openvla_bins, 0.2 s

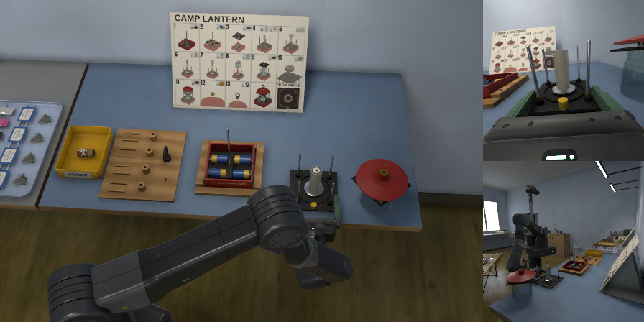R 202 107 1495, 9 -80 60, 100 5 -8, 110. Camera 2067, -3 -60 -80

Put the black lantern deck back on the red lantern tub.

128 128 130 128 128 128 255
